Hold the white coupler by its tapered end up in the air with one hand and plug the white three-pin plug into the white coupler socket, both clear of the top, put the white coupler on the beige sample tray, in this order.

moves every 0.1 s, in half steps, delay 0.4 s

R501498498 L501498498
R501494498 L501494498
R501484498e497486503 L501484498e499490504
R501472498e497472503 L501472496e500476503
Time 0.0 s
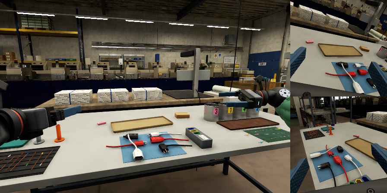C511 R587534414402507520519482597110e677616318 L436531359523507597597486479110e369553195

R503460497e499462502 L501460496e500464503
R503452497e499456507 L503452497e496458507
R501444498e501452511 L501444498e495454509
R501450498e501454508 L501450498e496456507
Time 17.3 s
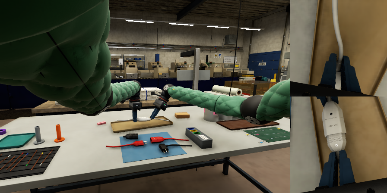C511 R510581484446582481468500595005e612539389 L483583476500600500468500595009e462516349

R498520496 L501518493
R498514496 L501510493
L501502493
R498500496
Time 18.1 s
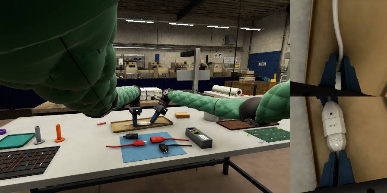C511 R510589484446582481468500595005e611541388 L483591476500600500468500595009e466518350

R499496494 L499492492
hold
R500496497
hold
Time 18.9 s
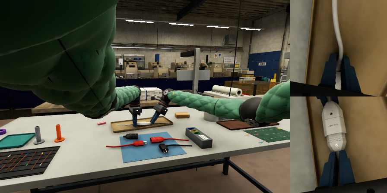C511 R510589484446582481467500595005e611541388 L483591475500600500468500595009e465519349

R500494497501500498506 L502492494500500500506
R501478498 L502476494
R504456498500500500508 L503452497500500500508
R515428494 L505424491
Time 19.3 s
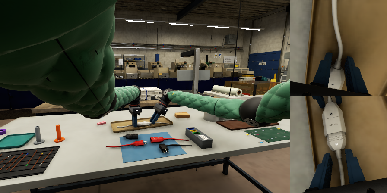C511 R510589484446582481467500595024e611541388 L483591475500600500468500595023e465519349

R529408487500500500514 L507404479501500498514
R535404482 L507400472
R537412481500500500512 L511404471500500500512
R531428484e511486506 L510422475
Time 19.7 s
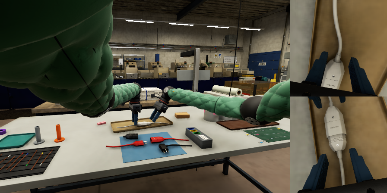C511 R511585484446582481467500595038e612540389 L483586476500600500468500595037e464518349

R525446489 L507442479
R512472492 L505466488
R503486497
hold
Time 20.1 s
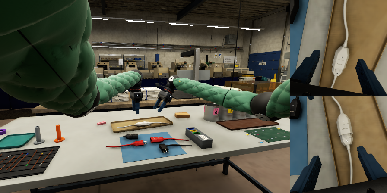C511 R518566481446582482468500595064e623536390 L485566471500600501468499595064e453517347

R498496496 L498496496
hold
hold
R500494497
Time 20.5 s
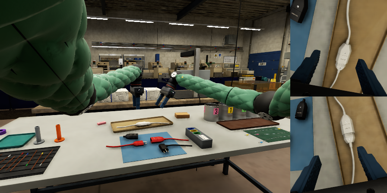C511 R521559480446582481468500595064e626535390 L486559469500600500468500595063e451515346

R500494497 L499494494
hold
hold
hold
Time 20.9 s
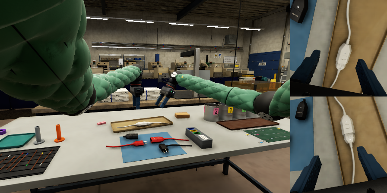C511 R521559480446582481467500595064e626535390 L486559469500600500468500595063e451515346

hold
hold
hold
hold
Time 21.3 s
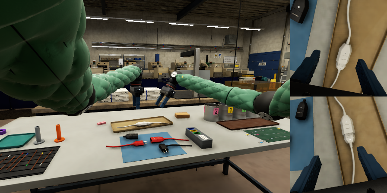C511 R521559480446582481467500595064e626535390 L486558469500600500468500595063e450515346

hold
hold
hold
hold
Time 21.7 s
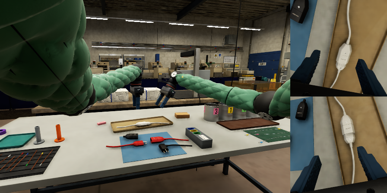C511 R521559480446582481467500595064e626535390 L486558469500600500468500595063e450515346

hold
hold
hold
hold
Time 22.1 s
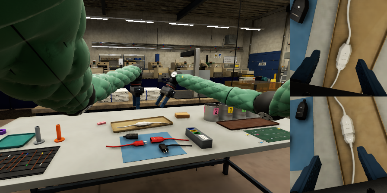C511 R521559480446582481467500595064e626535390 L486558469500600500468500595063e450515346

done
